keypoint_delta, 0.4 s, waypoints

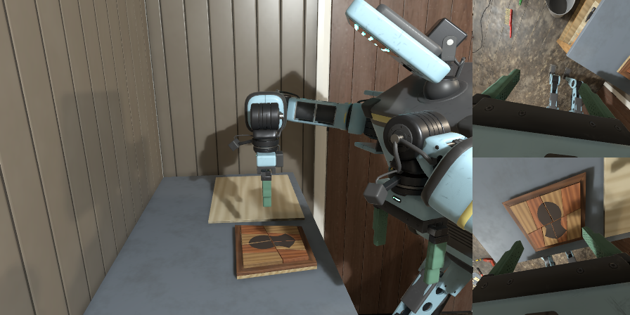R 66 370 899, 0 100 0, 5 0 100, 110. L 268 342 533, 0 100 0, -29 0 96, 110. Base. Camera 545, -1 28 96, 100 4 0

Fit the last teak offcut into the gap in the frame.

done
